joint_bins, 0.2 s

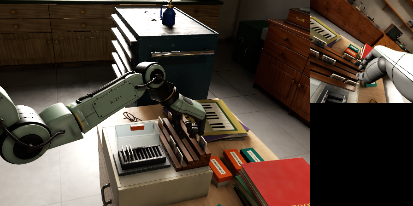R joints -29 21 85 -20 -70 30, 672 271 237, 7 0 -100, 100 -1 7, 4, tips 19 40 149, 21 73 150, 8 52 89, -13 48 80. Torso joints 672. Base. Camera 416 -412 771, 18 84 -51, 98 -16 7

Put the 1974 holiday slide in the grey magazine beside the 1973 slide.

135 144 105 131 139 124 8 128 128 128 128 128 128 128 128 128 128 128 128 128 128 128 128
